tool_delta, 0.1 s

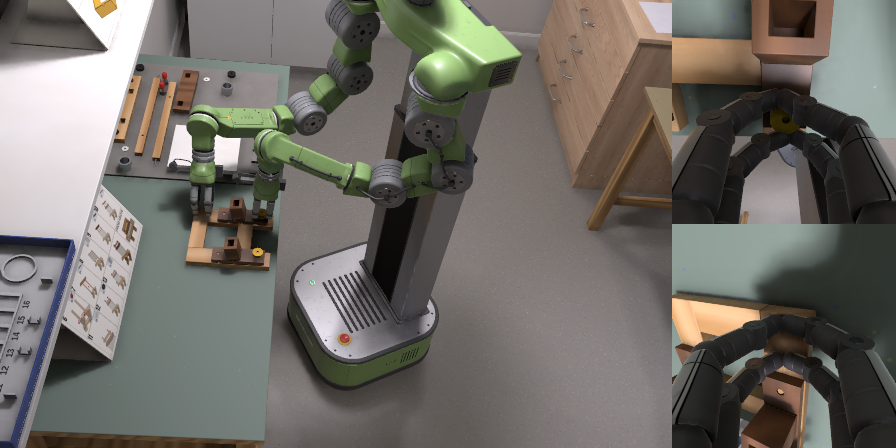R -217 1546 1352, 0 91 -41, 0 41 91, 0, tips 18 -8 146, 18 5 144, -18 6 144, -18 -7 146. L -52 1527 1343, -8 100 0, 1 0 100, 0, tips 20 0 143, 18 -8 147, -18 0 143, -18 8 147. Base. Camera 1579, 7 76 65, 100 -10 0

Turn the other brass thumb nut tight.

R499502503500500500501t500503499i500501500m500501500r500503498 L500502501500500500500t499493496i500525486m500516491r500474486 B500500500
